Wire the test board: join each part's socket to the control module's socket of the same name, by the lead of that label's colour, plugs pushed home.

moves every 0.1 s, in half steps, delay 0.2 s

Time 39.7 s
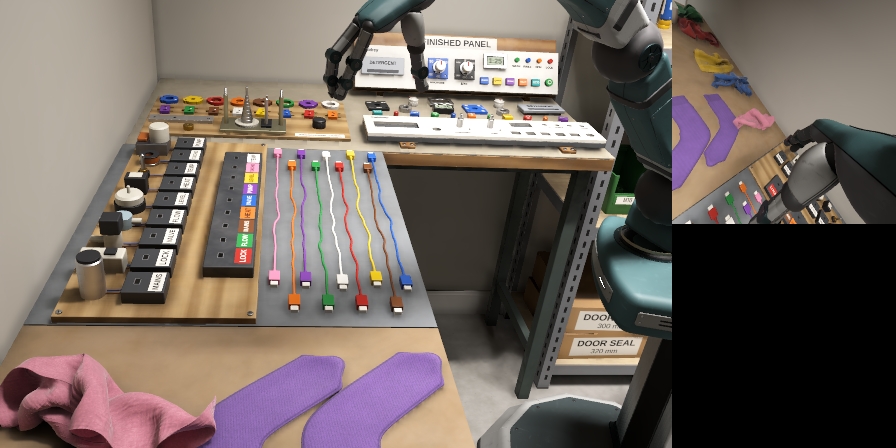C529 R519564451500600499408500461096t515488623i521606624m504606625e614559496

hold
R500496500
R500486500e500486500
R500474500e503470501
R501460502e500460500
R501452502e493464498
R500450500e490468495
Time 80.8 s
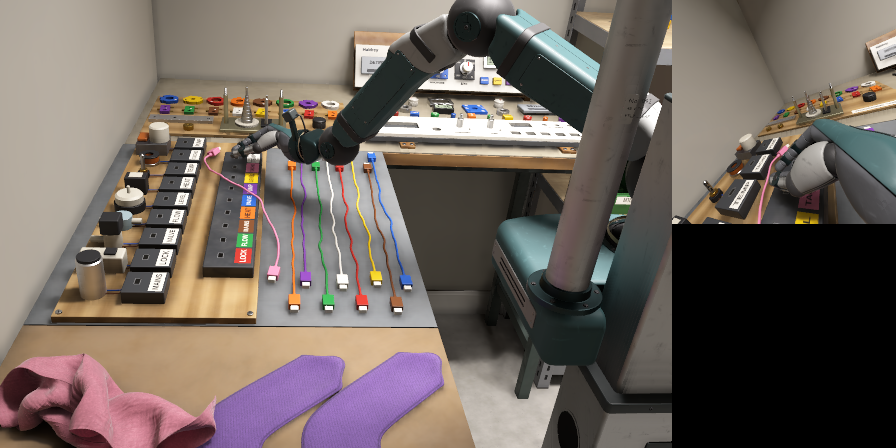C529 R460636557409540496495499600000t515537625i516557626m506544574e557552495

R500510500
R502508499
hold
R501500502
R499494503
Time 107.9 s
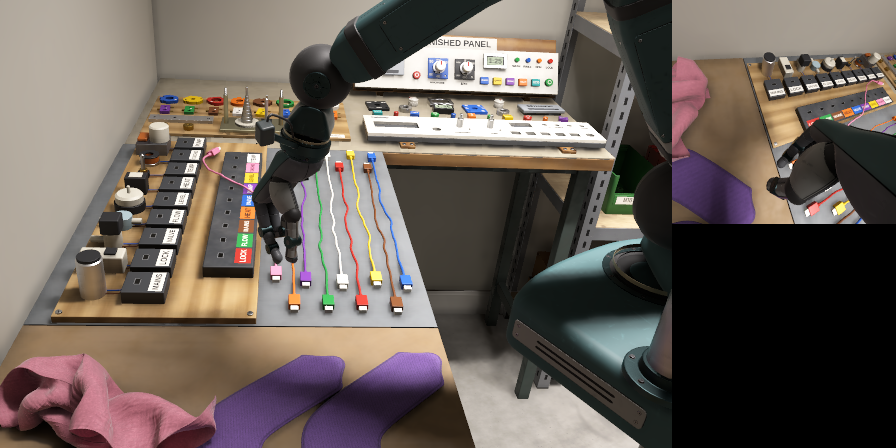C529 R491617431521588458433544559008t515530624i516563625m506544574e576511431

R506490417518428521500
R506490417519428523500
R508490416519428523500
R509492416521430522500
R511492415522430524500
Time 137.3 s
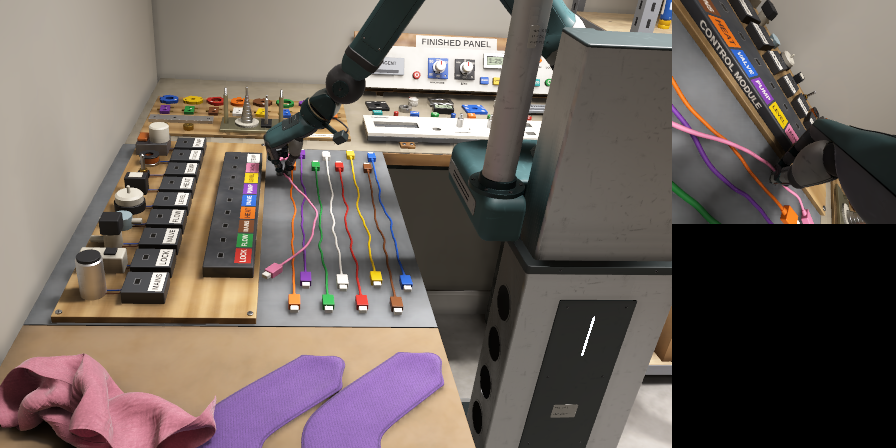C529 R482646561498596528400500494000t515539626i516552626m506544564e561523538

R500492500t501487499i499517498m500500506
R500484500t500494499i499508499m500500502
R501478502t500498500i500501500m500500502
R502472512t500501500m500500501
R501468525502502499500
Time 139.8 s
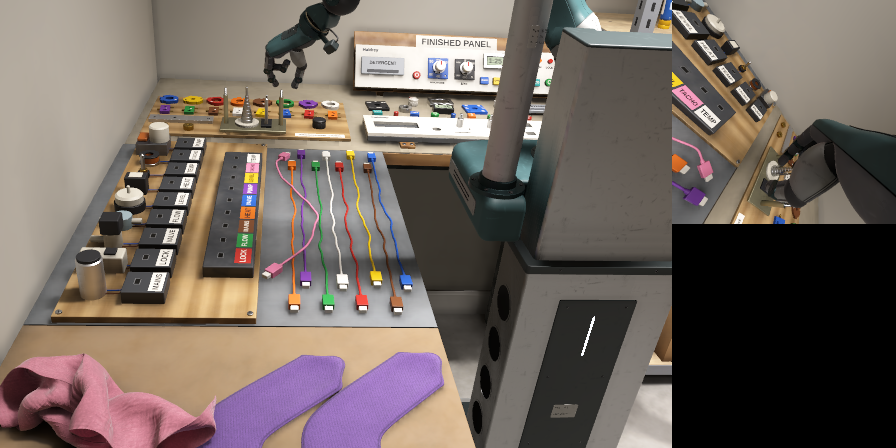C529 R480611597503594533400500510014t515526624i515568625m506544574e575516544

B497500500
B489500500
B476500499
R500498496500500500500 B464500498
B453500498
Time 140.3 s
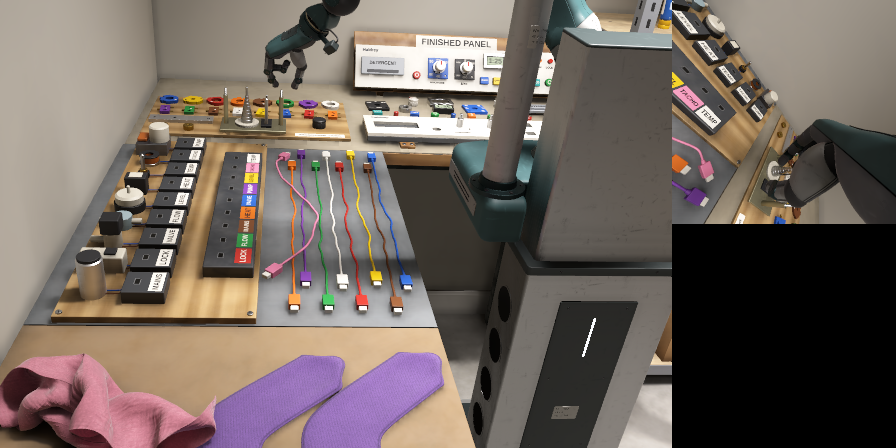C529 R480611596503595533400500510014t515526624i515568625m506544574e575516542

B445500498
B439500497
B436500497
B436500497
B438500497
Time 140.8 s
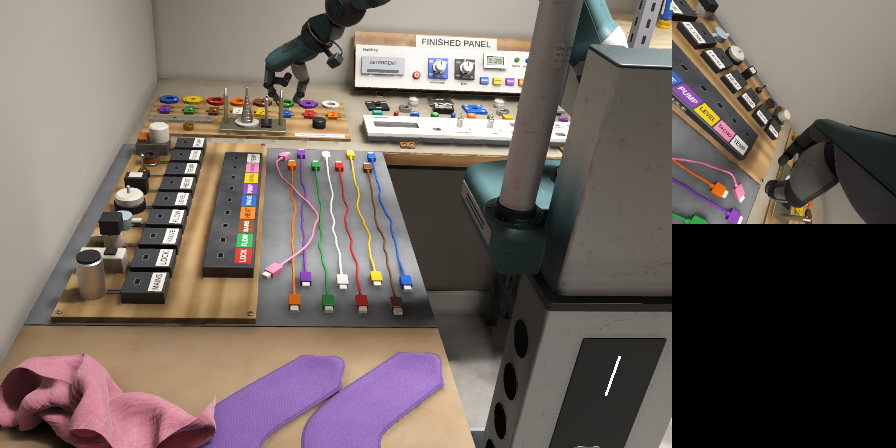C529 R483611567503594533401500510014t515526624i515568625m506544574e577516510

B443500497
B450500497
B459500498
B471500498
B483500499
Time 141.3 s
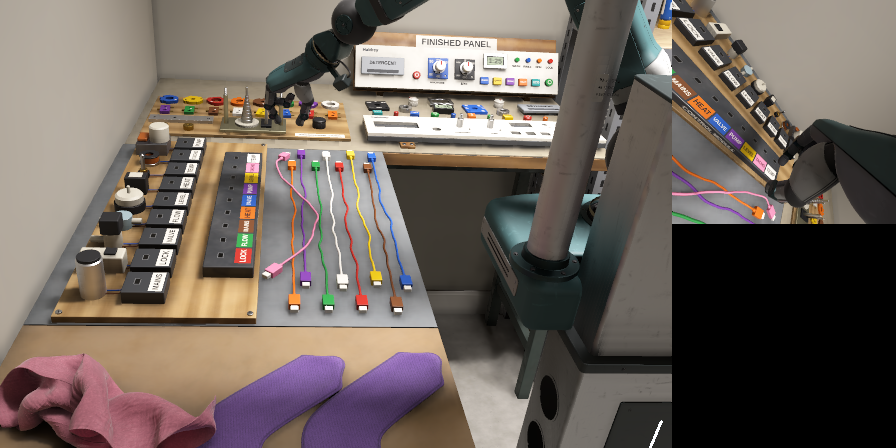C529 R486611538503594533401500511014t515526624i515568625m506544574e580516481

hold
hold
hold
hold
hold
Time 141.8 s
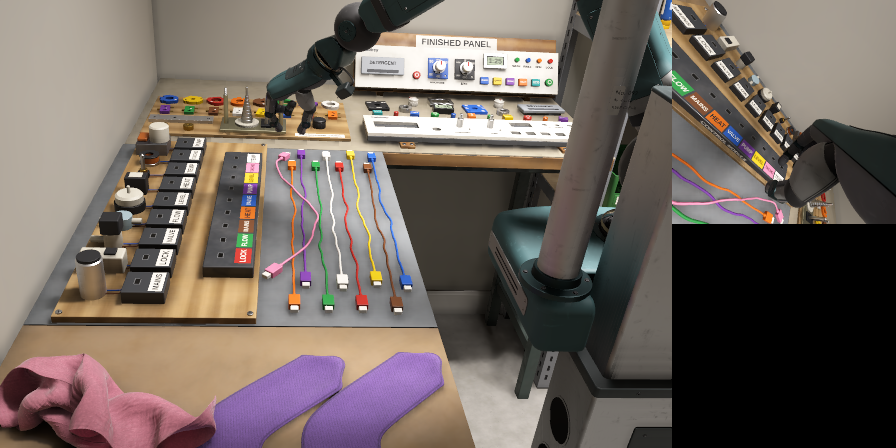C529 R487611533504594533401500512014t515526624i515568625m506544574e580516477

hold
hold
R499510522500504500500
R496520546500506500500
R492534576500510500500
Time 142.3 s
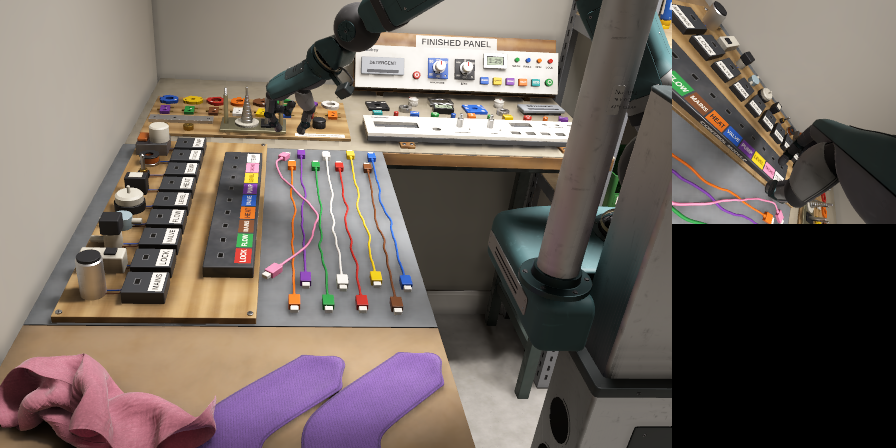C529 R487612534504594533401500513014t515526624i515568625m506544574e579516478

R490544593500512500500
R491546603502512499500
R490546606503512501500
R490546606503512501500
R490548606503512501500
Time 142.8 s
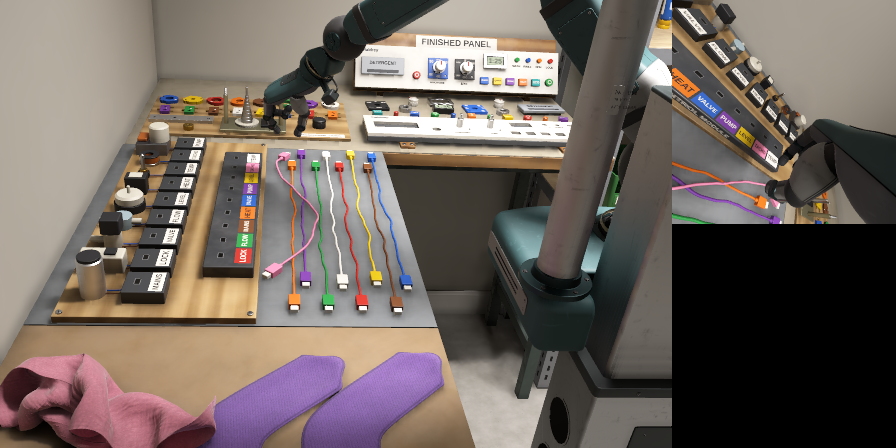C529 R484623558508594532403500523014t515526624i515568625m506544574e570529491

R492548605503510501500
R491546603503510501500
R493538590503508501500
R496530570503506501500
R499516539
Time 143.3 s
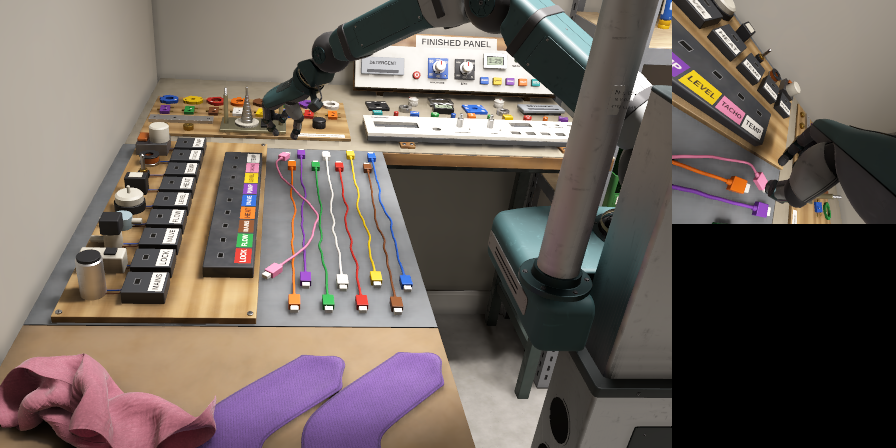C529 R481634582511594532405500532014t515526624i515568625m506544574e564545504

R499504513
R499498503500500500500
hold
hold
R501510497
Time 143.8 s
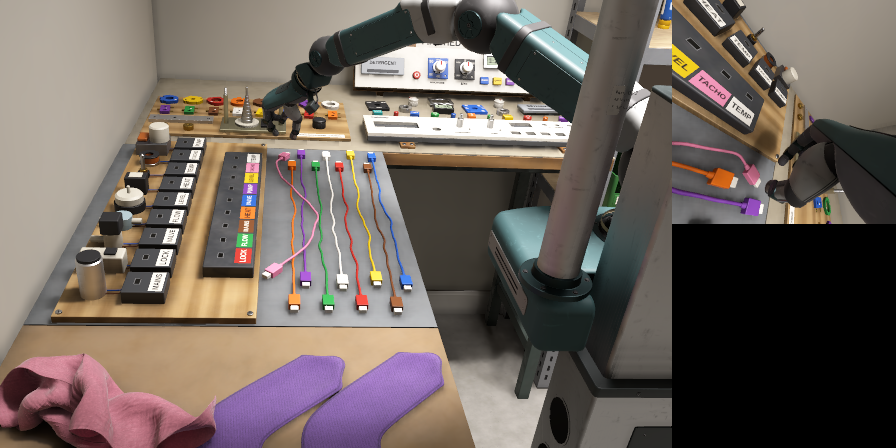C529 R481637589512594532406500534014t515526624i515568625m506544574e562554509

R500522494498502501500
R498534494
R496538495
R499534496
R501526497
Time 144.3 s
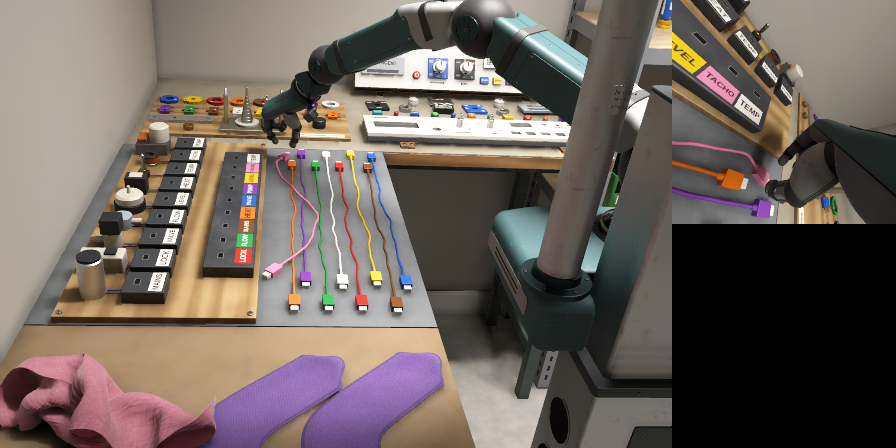C529 R481643588512594531406500534014t515526624i515568625m506544574e561557510

R499518498
R499516498
R500512500
R500510500
hold
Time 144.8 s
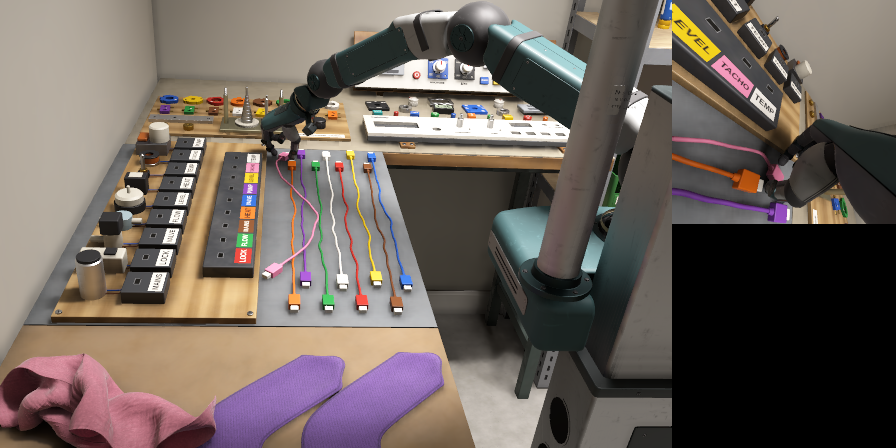C529 R480649588512594531406500534014t515526624i515568625m506544574e561560510

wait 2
Rt500504500i500495500
hold
Rt500504500i500495500
Rt500504500i501494500
Ri501493500
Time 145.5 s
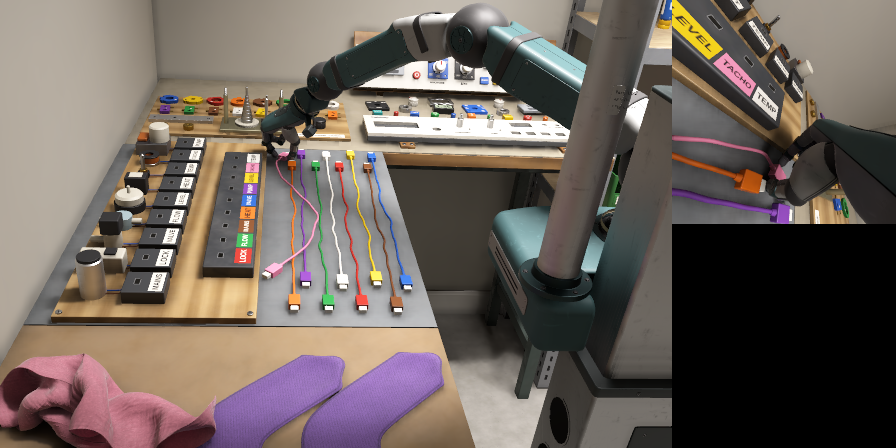C529 R480649588511594531406500534011t515529624i515566626m506544574e560560510

Rt500504500i501492499
Rt500500499i501496499
Rt500506498i501492497m500500499
Rt501511497i502487496m500500497
Rt502515496i503484495
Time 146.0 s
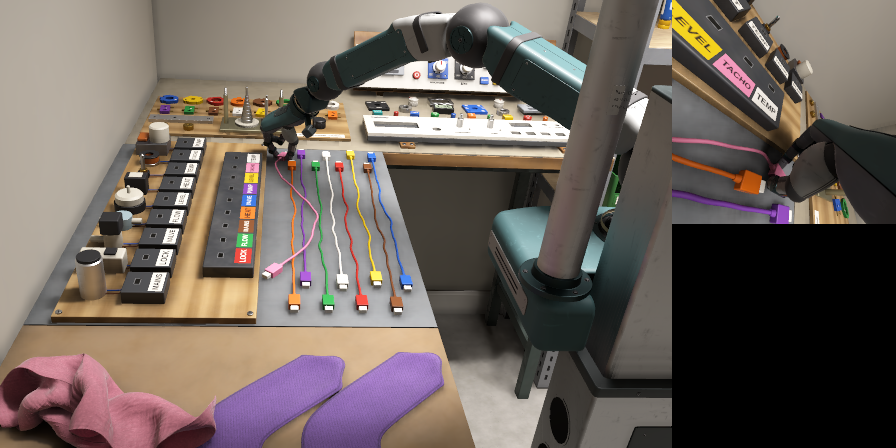C529 R480649588511594531406500534006t515532625i515562626m506544574e560560510

Rm500500497
Rt501514496m500500497
Rm500500497
Rm500500497
hold
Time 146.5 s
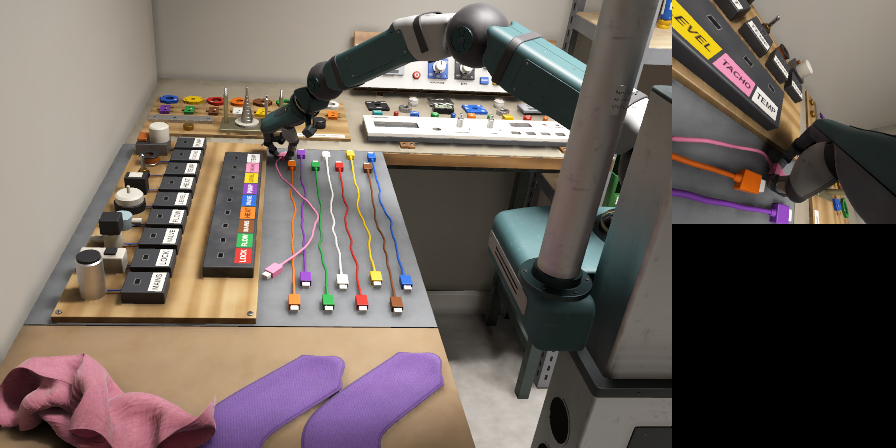C529 R480649588511594531406500534004t515533624i516561626m507544569e560560510

R502500499m500500497
R502494499
R502480499500502500500m500500497
R500462500t501510497i501489496m500500497
R502454499496510508500t501506498i500493498m500501498
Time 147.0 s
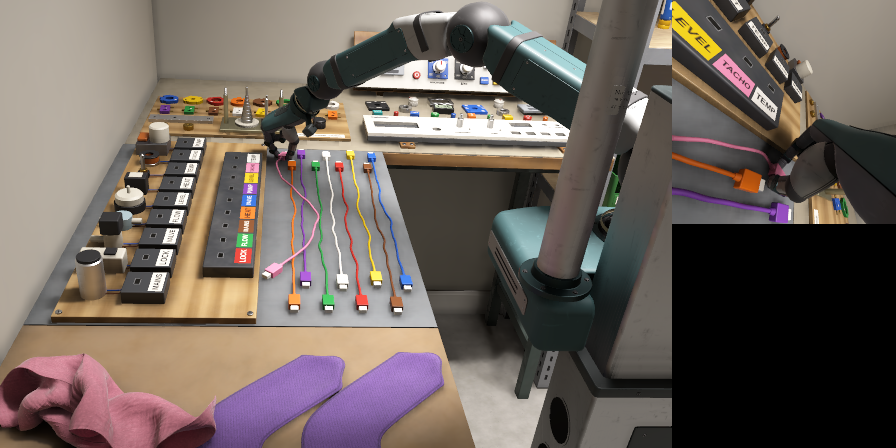C529 R480647588511594531406500535004t515533624i516560626m507544565e561559510

R503452497492522520500
R504460494488532530500m500500501
R504470492485536535500
R506480493484536538500
R506484493484536538500
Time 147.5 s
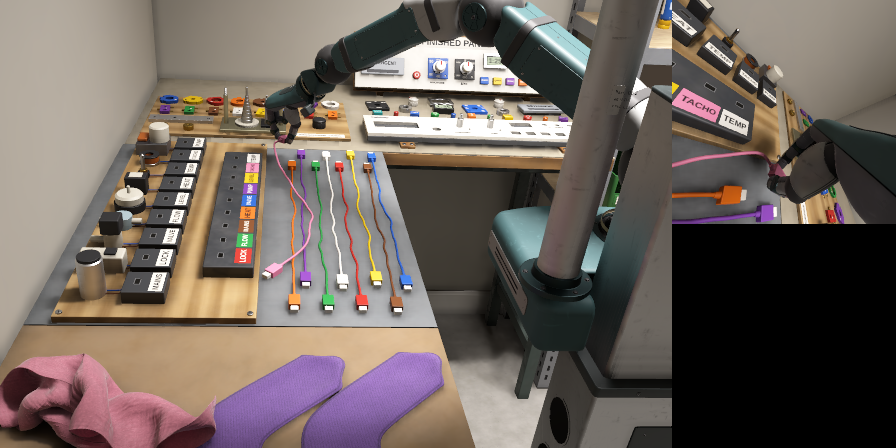C529 R481637586498598522417486554006t515532624i515561626m507544564e564549507

R508484493482534539500
R508484493483534540500
R507486491481532541500
R505486492481530541500
R505486492482530543500
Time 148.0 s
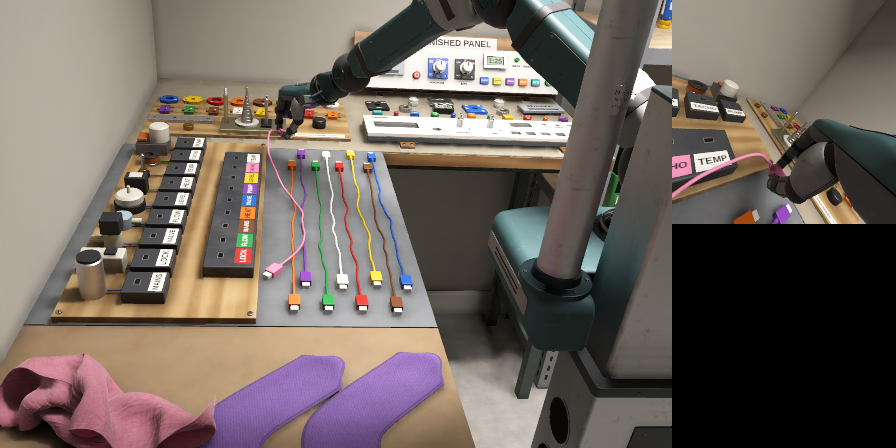C529 R481633584470595513444472578006t515532624i515561626m507544564e567543506

R507486491480528544500
R507488491480526544500
R507488491478524544500
R505488492478524544500
R505488490478522544500
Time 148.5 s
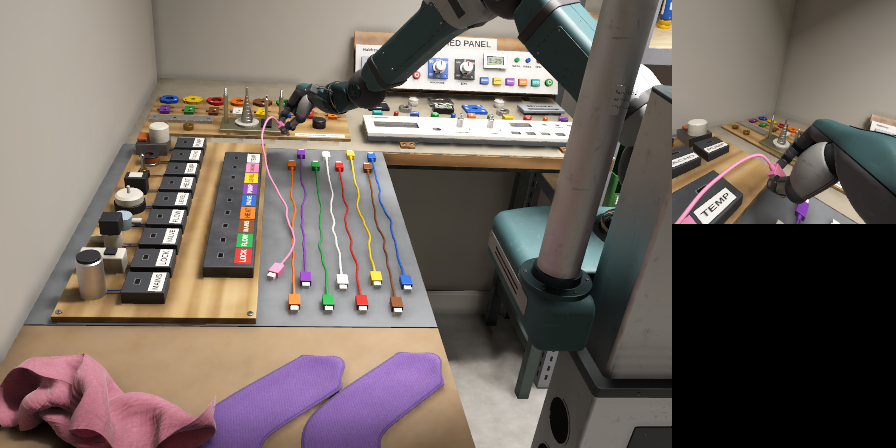C529 R481628581435575508482474595006t515532624i515561626m507544564e570539504

R505488490477520547500
R505488490477518547500
R503492490479514542500
R502492493482512537500
R502496495488508526500
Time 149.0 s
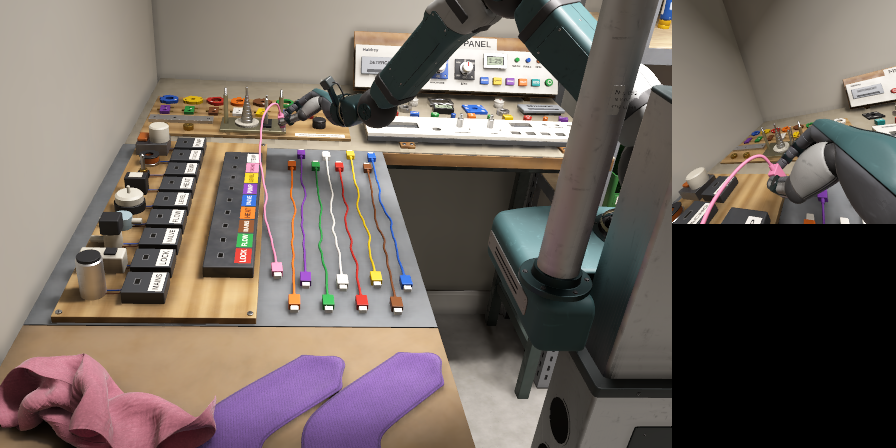C529 R482624579412547509505490599006t515532624i515561626m507544564e570539504

hold
R500500500499500503500
hold
hold
hold
B496500500
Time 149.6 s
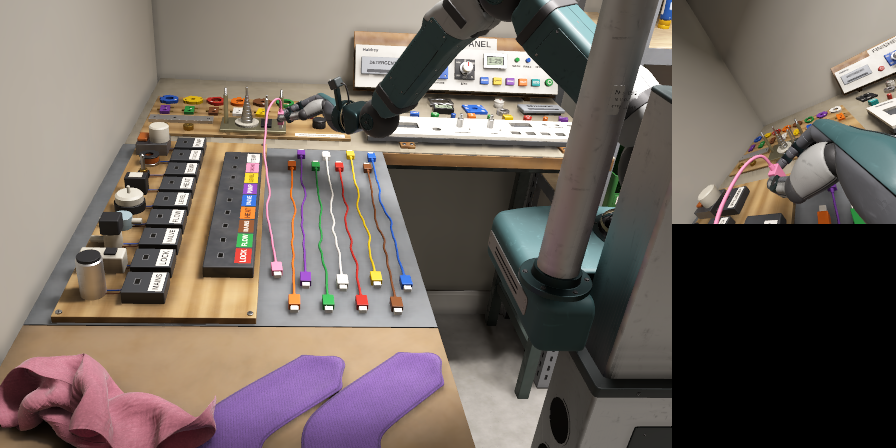C529 R482623578407534510510499599006t515532624i515561626m507544564e569540504

B484500501
R501498497 B471500502
B465500503
B472500502
hold
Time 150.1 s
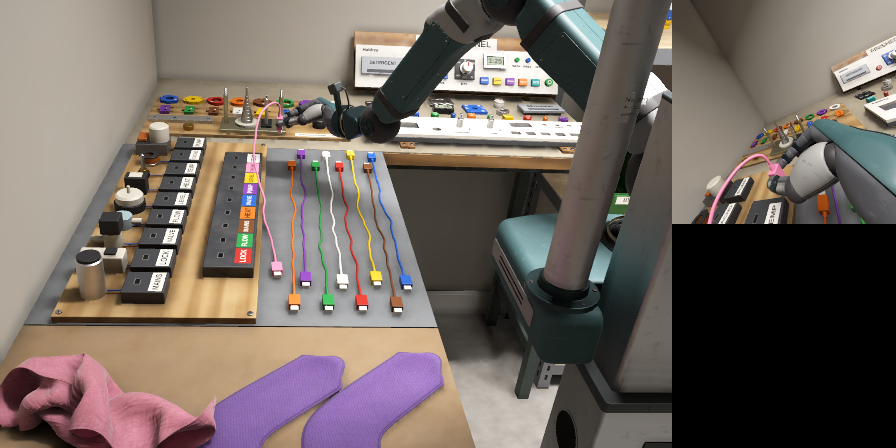C529 R482623569407534510510499599006t515532624i515561626m507544564e569540498

hold
hold
hold
hold
hold
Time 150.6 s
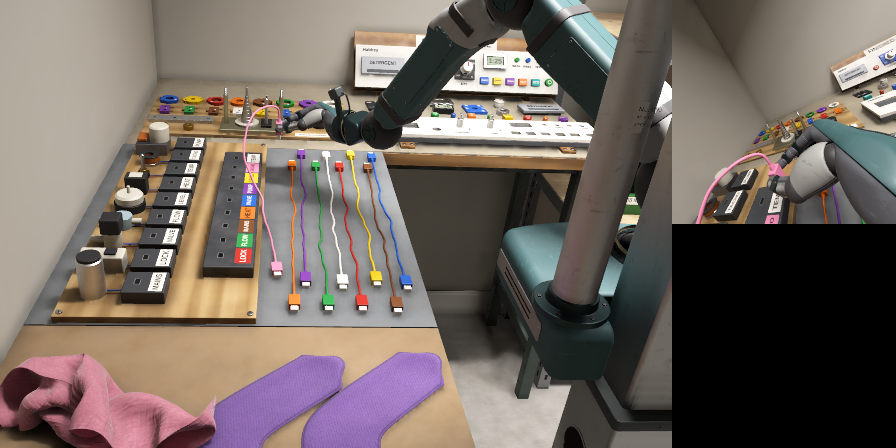C529 R482623564407534510510499600006t515532624i515561626m507544564e569540491

R497502499
R485504488501498502500
R469510479501494502500
R451526476501492502500
R439540473501490504500
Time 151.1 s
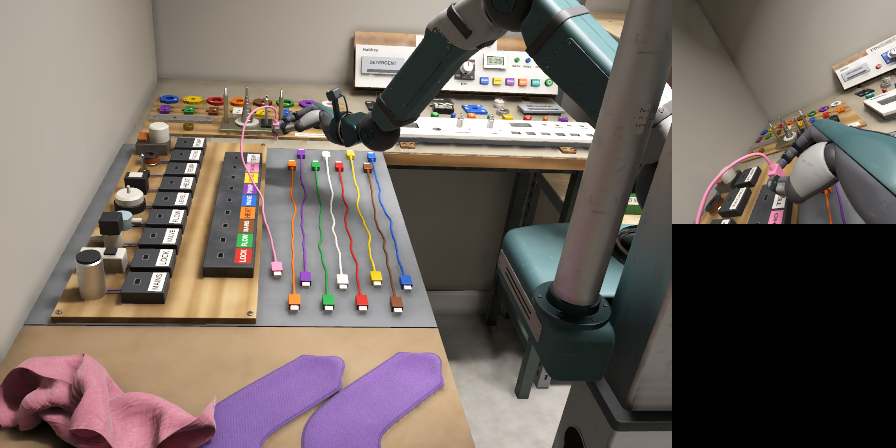C529 R480623562406534508509499600006t515532624i515561626m507544564e568541491

R444546482503492501500
R454544491500494500500t502508498
R467530497t502509497i502491497
R474518499500498500500t501507498i501493498
R477508500501498502500
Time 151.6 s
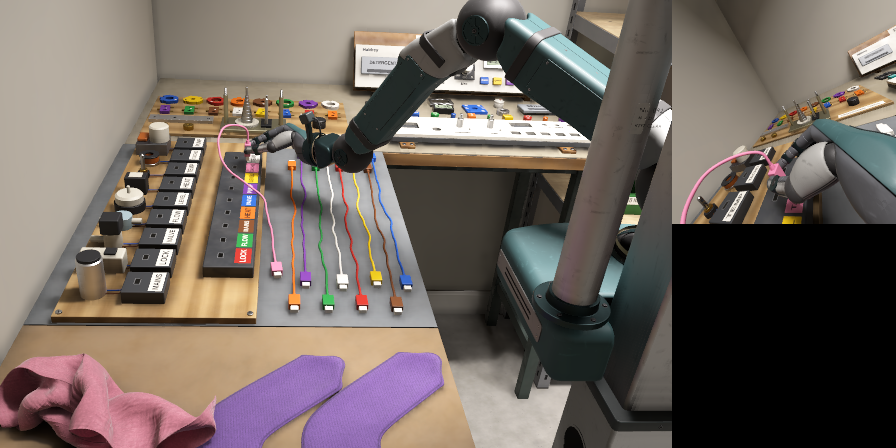C529 R466634558405532502502498600005t516532624i515561626m507544564e560552491

R480504499
R485502499500498500500
R491502499
R496500500
hold
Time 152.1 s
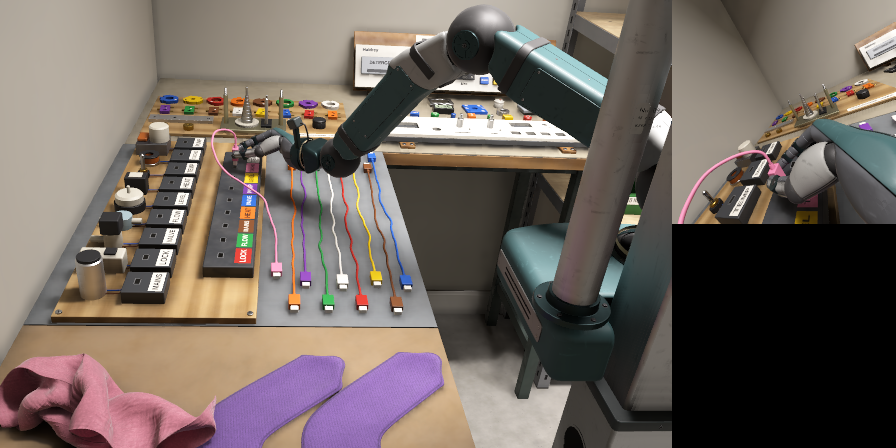C529 R460636558405532501500498600005t516532624i515561626m507544564e557557491

hold
hold
R502504499502500499500
R503508501
R503506501502500499500
R500504500
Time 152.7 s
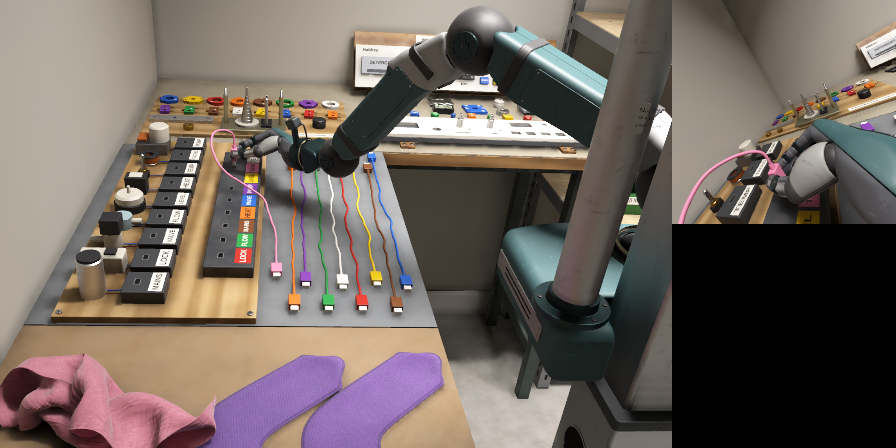C529 R460636557405532501500498600005t516532624i515561626m507544564e557558491

R500504500
R500504500
R500504500499500498500
R500504500500500496500
hold
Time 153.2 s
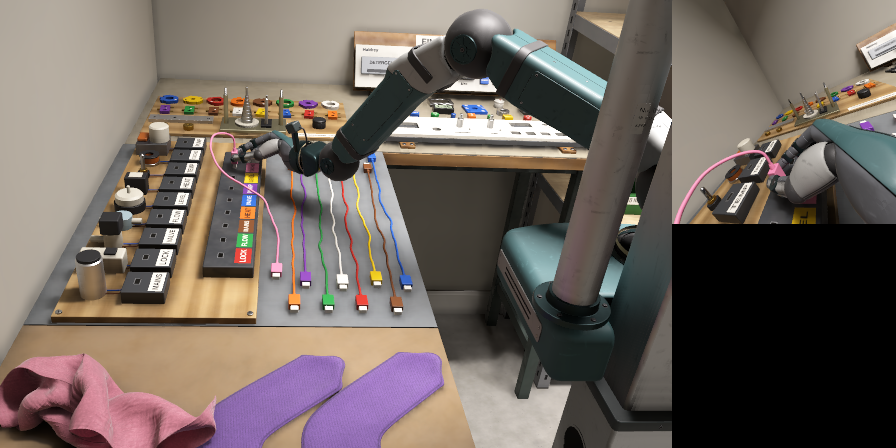C529 R460637558405533501500497600005t516532624i515561626m507544564e557559492

R500504500t499507498i501492498
R499504498500500500500t499509498i501490497
Rt499510497i502489496m500500499
R500504500t499512497i502488496
Rt499513496i502487496m500501499
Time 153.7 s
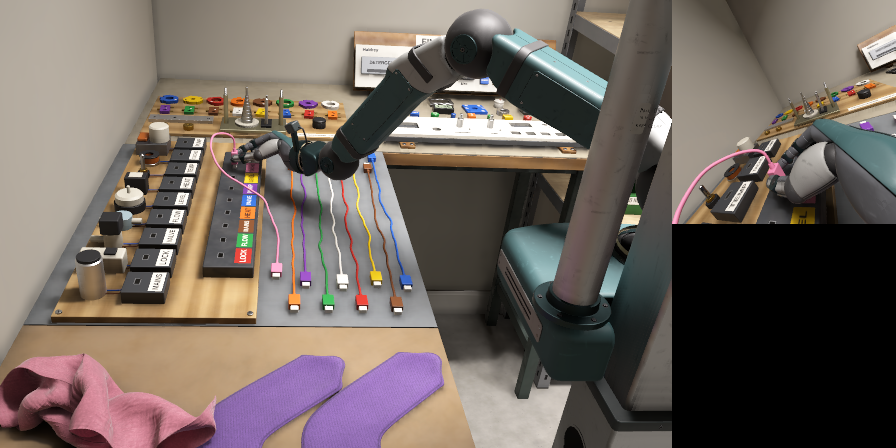C529 R460638558406534501499496600005t517532624i515561626m507544564e557559492

Rt500515495i502486495
Rt500516495i503484495
R502506499t500517495i503483494
hold
R501508497
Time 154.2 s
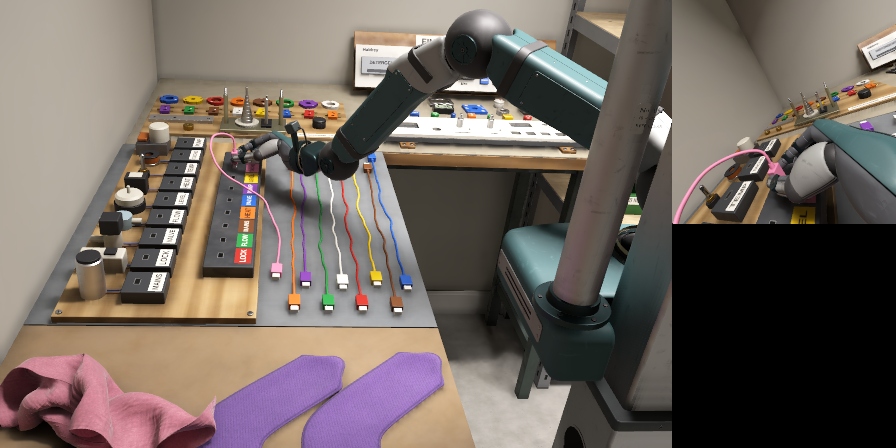C529 R460638558406534501499496600005t517533624i516560626m507545563e557559491

R499510498
R500512500
hold
R500512500
R499512498
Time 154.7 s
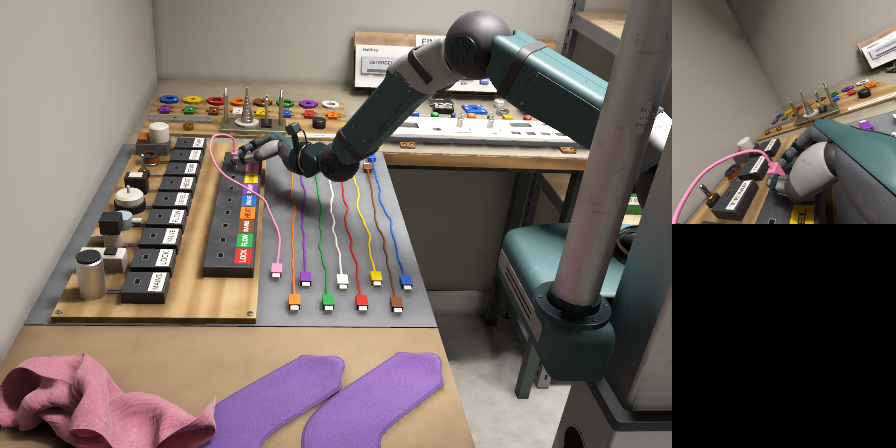C529 R460638557406534501499496600005t517533624i516560626m507545563e557559492

hold
R499512498
Rt498516494
hold
hold
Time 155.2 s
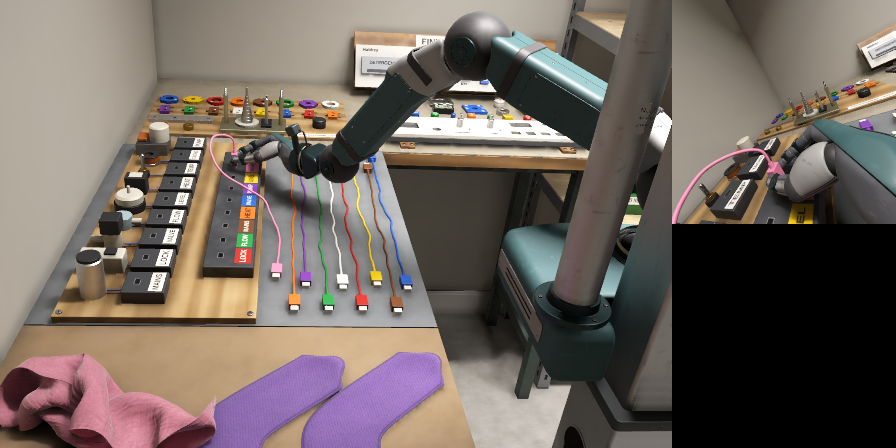C529 R460639557406533501499496600005t518533624i516560626m507545563e557560492

R500512500t498521492i503478491
R501514497t499522491i504477490
R501516497t498522491i504476490
R499516496
R499516498
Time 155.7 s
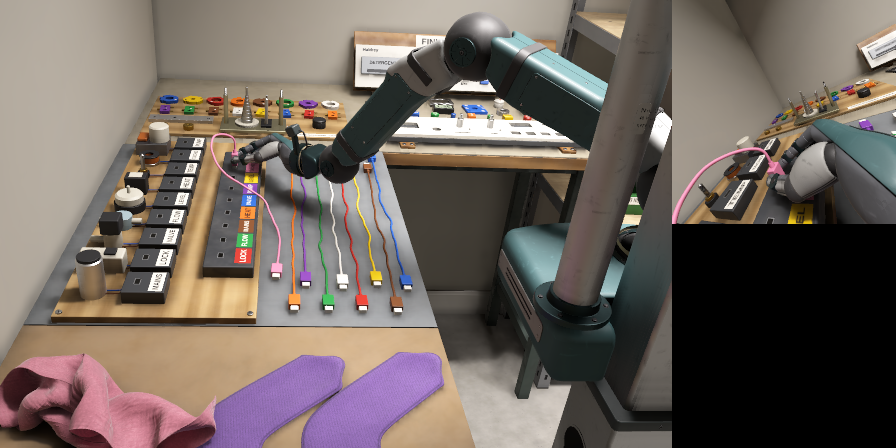C529 R460639557406533501499496600004t518534624i516560626m507545563e557560492

R498514501
Ri494479490
R497514499
Rt500524491
Rt507524491i490483492
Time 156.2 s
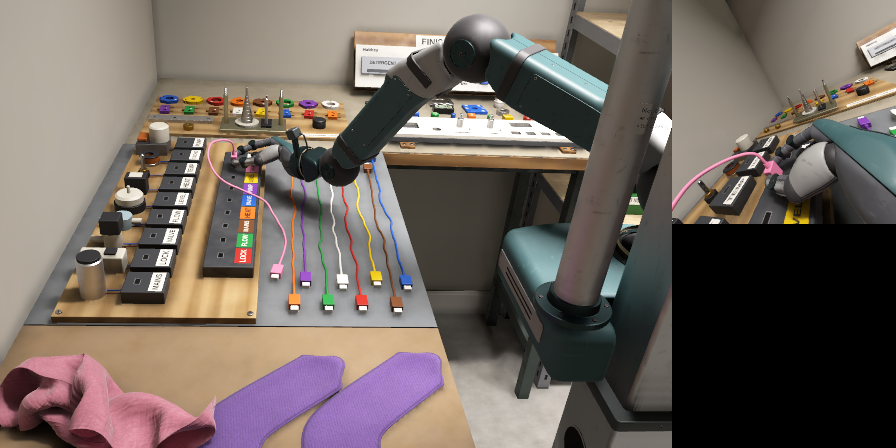C529 R460641557406534500499497600003t514532624i530555625m507545563e556561492

hold
Rt509524491i490482491
Rt510524491i491481491
hold
R499510503499500498500t511525490i499480491
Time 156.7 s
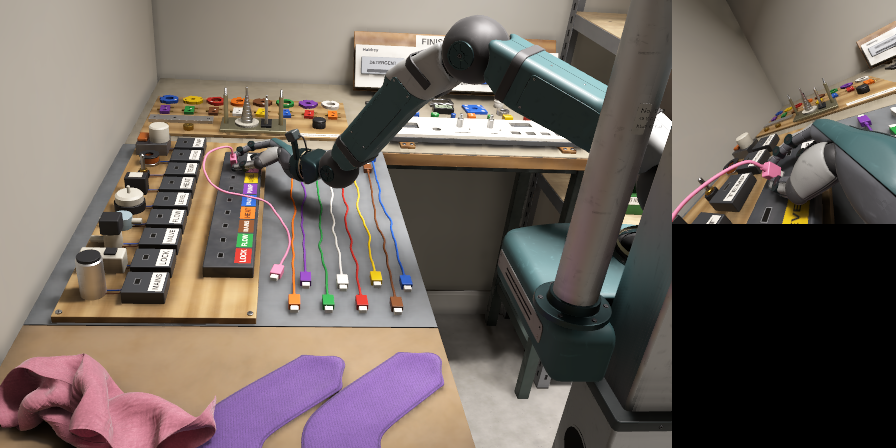C529 R460641556406534500499496600004t513532624i525556625m507545563e556561492

Rt507525490i503481492
R500506496t504523491i504479491
hold
Rt501519493i504475490
hold
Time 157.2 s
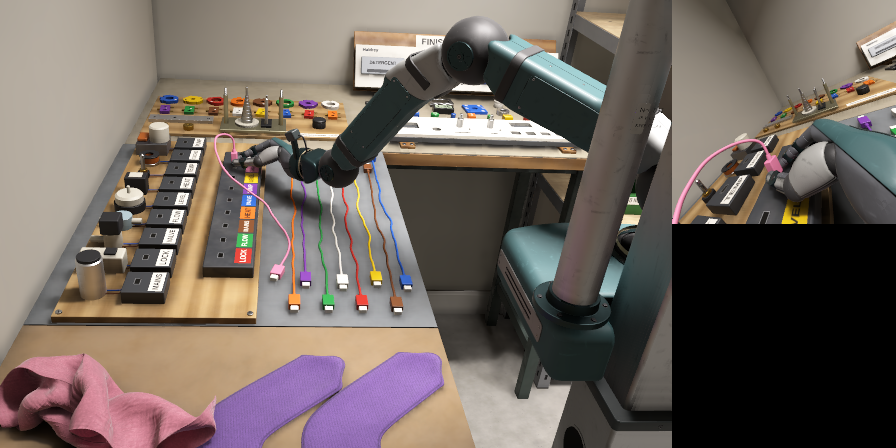C529 R460642557406534500499496600003t521536623i518562626m507545563e556562492

Ri499473488
hold
hold
R499498496t501513496i499483494
R500496496t500502499i500497499
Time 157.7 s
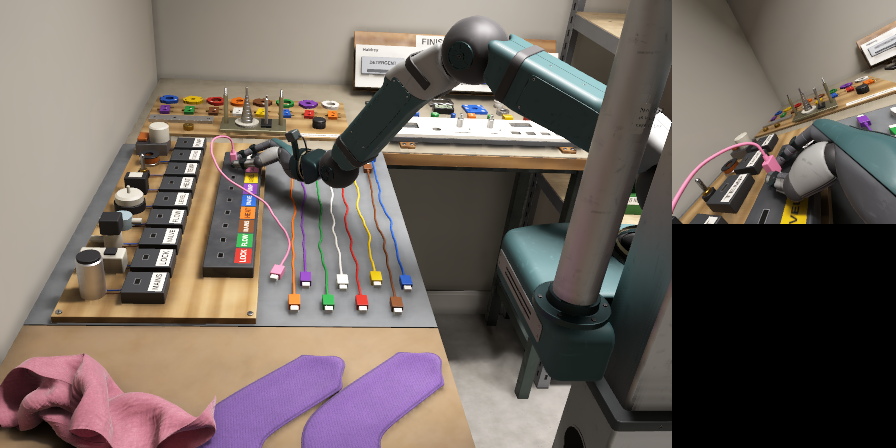C529 R460642557406534500499497600004t520535624i520561626m507545563e556561492

R500496496t501498500i501502500
Rt501496500i502503500
Rt501494500i501505499m500499502
R499496498t498495500i499504499m500499505
R498484501t496496500i496502499m500500506
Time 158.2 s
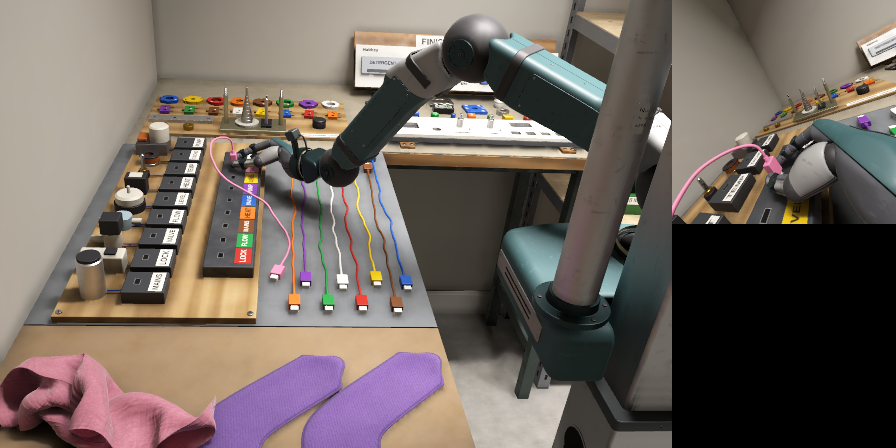C529 R460641556406534500499497600009t520532624i520565627m507545563e556561492

R498470501t496498501i497500500m500500506
R498462501i497499500m499500506
R498464501m499499505
R498478501t499500500i499499500m500500502
Rm500500501
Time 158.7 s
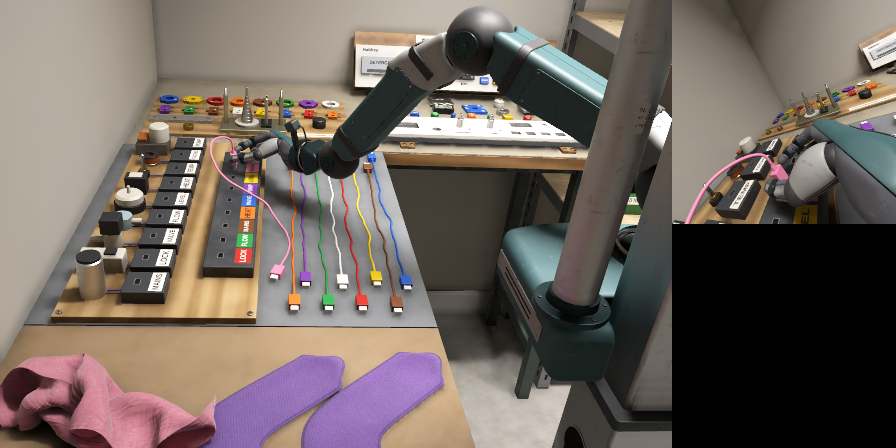C529 R460635557406534500499497600014t516527624i516568626m506544572e558556490

Rm500500501
hold
Rt500505500i500494500
hold
Rt500505500i500494500
Rt499505500i500493500
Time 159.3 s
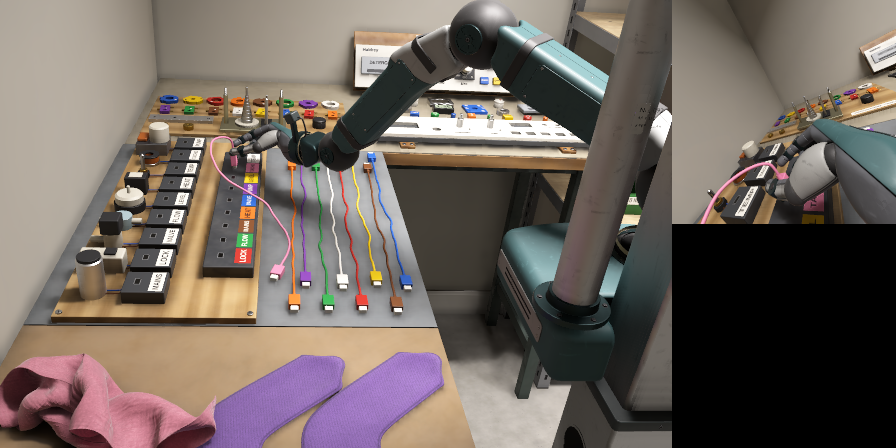C529 R459633557406534500499497600008t515530624i516563626m506544574e558555490

hold
Rt500504500
Rt501504499i501494498
Rt500502500i500499499
hold
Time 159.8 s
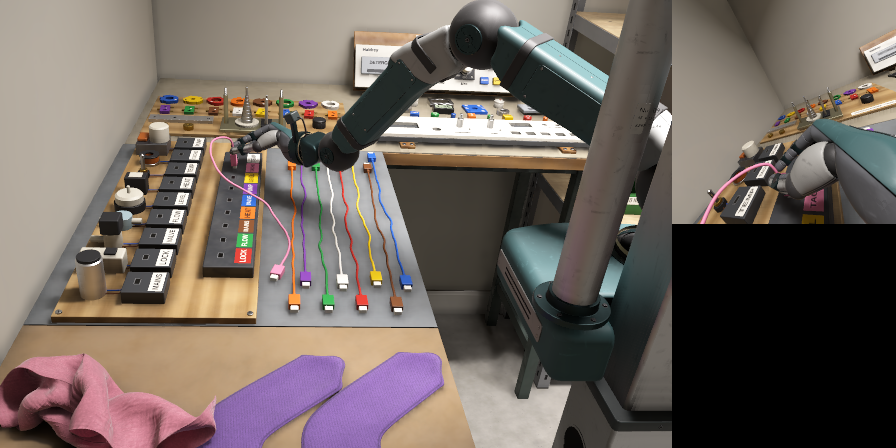C529 R459633557406534500499497600000t515536624i516557626m506544574e558555490

R500502500
hold
R499506503
R499508503
R501510502
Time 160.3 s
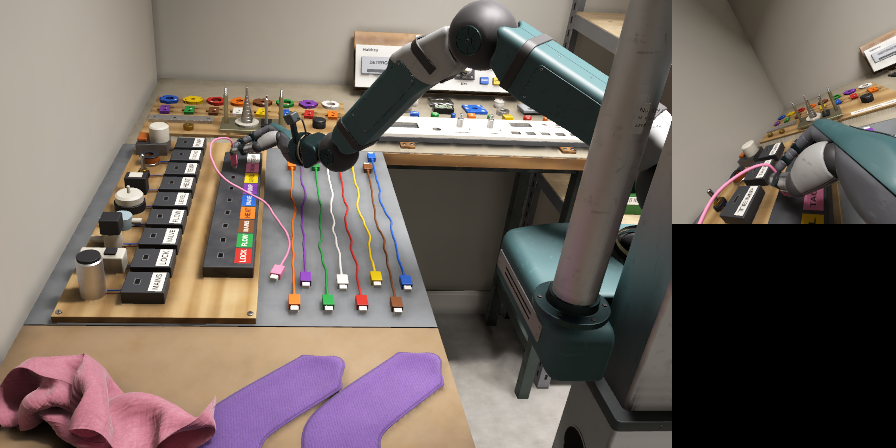C529 R459634557406534500499497600000t515537625i516556625m506544574e558556490

R504512500
R504516500
R504522500i500500501
R503526501
R502528499t496501499
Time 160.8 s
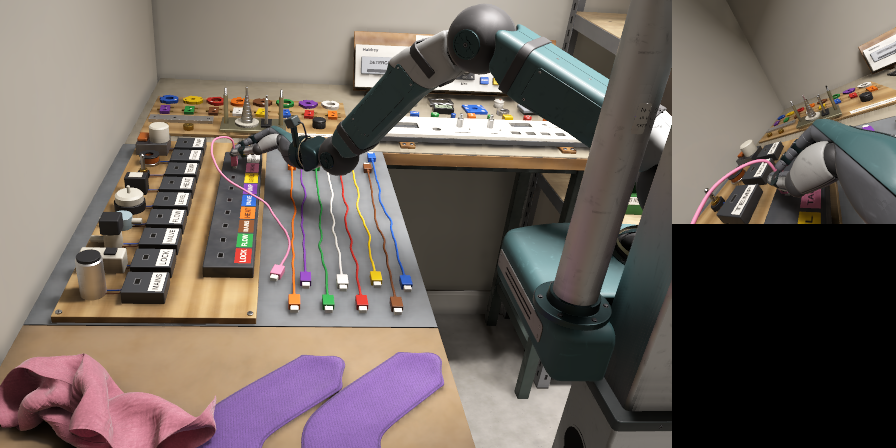C529 R460635557406533501499496600000t518537625i516556625m506544574e557557491

R502530499
R501530497t493500500
R499528498t492499500i499500499
Rt492499500i499500499
R498518501t491500499
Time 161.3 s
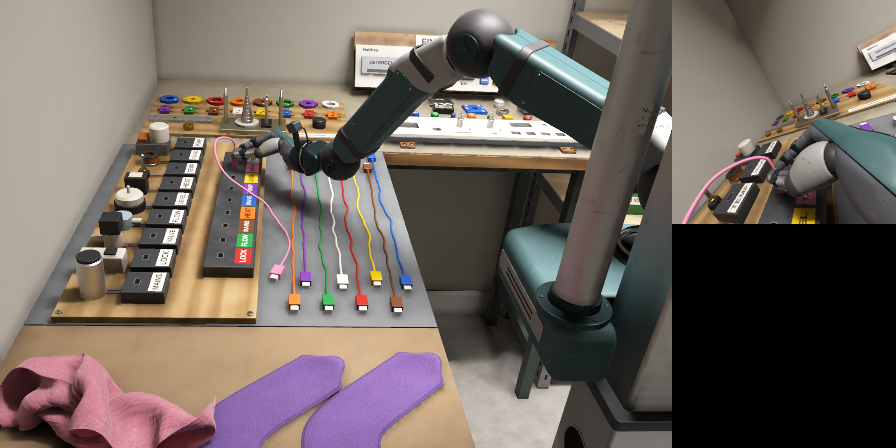C529 R460637557406533501499496600000t519538624i517556626m506544574e557559492

R500512500i498501500
R500504500t490500499
R500498500t496503499i500498499
Rt499507498i501493498m500500497
Rt501512496i502488496
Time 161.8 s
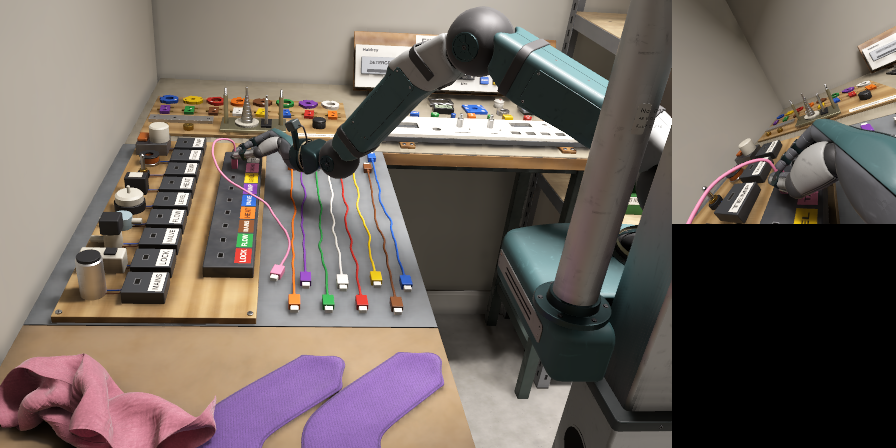C529 R460636557406534500499496600000t516537624i516557625m506544574e557558491

R502500499t500513495i502487495m500500497
Rt500512496i502488495m500500497
Rt500510497i502490496m500500497
Rt500509497
Rt500504498i501495498m500499500
Rt499495500i500504500m500499503
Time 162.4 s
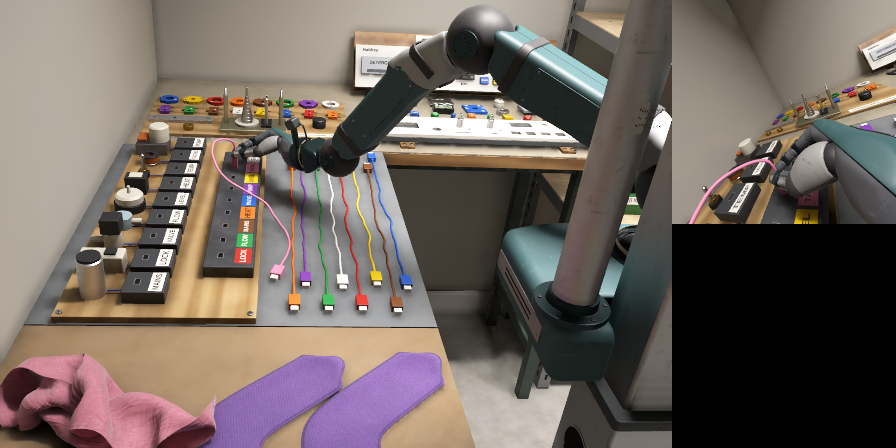C529 R460636557406534500499497600000t517539624i516556625m506544569e557557491

R500500500t499490500i499509500m500499504
Rt498489501i498510501
Rt499490501m500500502
Rt499496500i499503500m500501502
Rt500499500
Rt500501500
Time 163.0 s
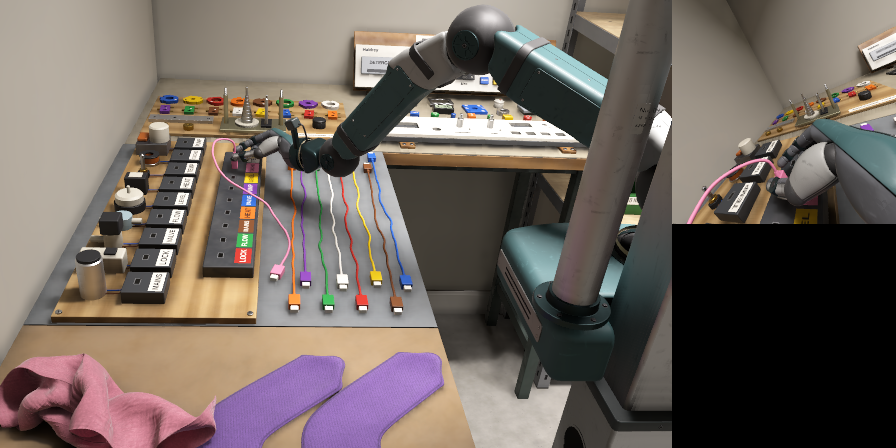C529 R460636557406534500499497600011t515528624i515565626m506543573e557557491

hold
hold
R500498500
R500496500
hold
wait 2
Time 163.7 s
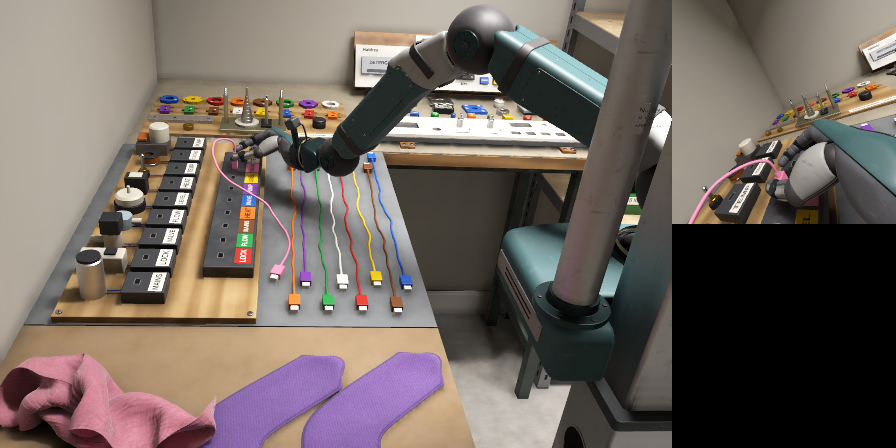C529 R460636557406534500499497600012t515528624i515566625m506544575e557557491

R506496500t500499500i500502500
R515490501500502500500
R525482499i500501500
R533474498500504500500t500499500
R547458495500504500500
R561438492500506500500
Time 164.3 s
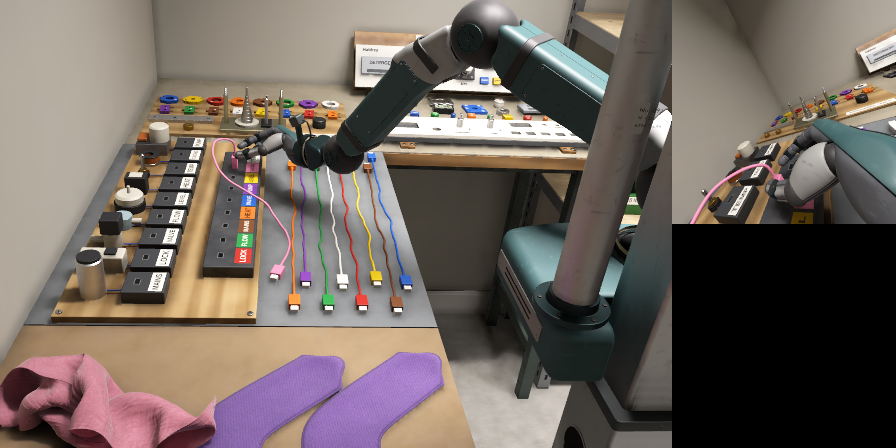C529 R463634557406534501500497600014t515527624i515567625m506544575e559554491

R567414486
R570400476495506498500
R574412462478506491500
R577432448458510485500
R572464440444514480500
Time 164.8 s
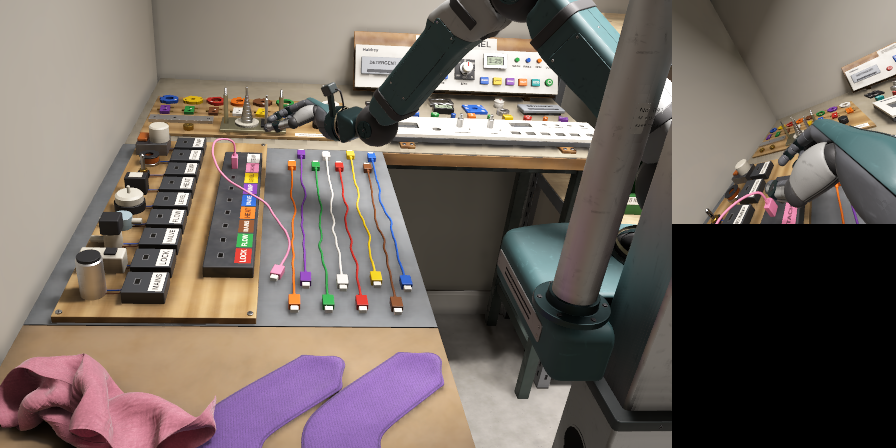C529 R481613553407536505505500600014t515526624i515567625m506544575e575528482

R564490436435516475500
R559500434433520469500
R561502433434524467500
R562502432438526465500
R561502433439528463500
